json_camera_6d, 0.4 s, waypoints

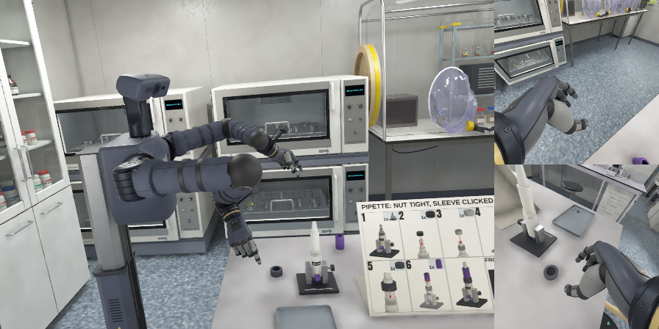R 31 291 1167, 45 86 26, 11 24 -97, 36, tips 15 11 124, 15 81 126, 7 43 74, -10 41 66, -21 39 59. L 208 27 1467, 61 79 1, -33 26 -91, 32, tips 15 -14 125, 15 -79 126, 6 -44 74, -9 -41 66, -21 -39 59. Base. Camera 1554, -8 -96 -25
{"right": {"position": [0.031, 0.291, 1.167], "rotation": [0.888, -0.460, -0.015, 0.107, 0.237, -0.965], "gripper": 0.036, "thumb": [0.015, 0.011, 0.124], "index": [0.015, 0.081, 0.126], "middle": [0.007, 0.043, 0.074], "ring": [-0.010, 0.041, 0.066], "little": [-0.021, 0.039, 0.059]}, "left": {"position": [0.208, 0.027, 1.467], "rotation": [0.721, -0.548, -0.423, -0.331, 0.265, -0.906], "gripper": 0.032, "thumb": [0.015, -0.014, 0.125], "index": [0.015, -0.079, 0.126], "middle": [0.006, -0.044, 0.074], "ring": [-0.009, -0.041, 0.066], "little": [-0.021, -0.039, 0.059]}, "base": [0.000, 0.000, 0.000]}

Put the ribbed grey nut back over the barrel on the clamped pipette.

{"right": {"position": [0.031, 0.291, 1.167], "rotation": [0.888, -0.459, -0.014, 0.107, 0.238, -0.965], "gripper": 0.046, "thumb": [0.015, 0.003, 0.125], "index": [0.018, 0.092, 0.127], "middle": [0.005, 0.048, 0.094], "ring": [-0.010, 0.041, 0.066], "little": [-0.021, 0.039, 0.059]}, "left": {"position": [0.208, 0.027, 1.467], "rotation": [0.721, -0.548, -0.423, -0.331, 0.264, -0.906], "gripper": 0.032, "thumb": [0.015, -0.014, 0.125], "index": [0.015, -0.079, 0.126], "middle": [0.006, -0.044, 0.074], "ring": [-0.009, -0.041, 0.066], "little": [-0.021, -0.040, 0.058]}, "base": [0.000, 0.000, 0.000]}
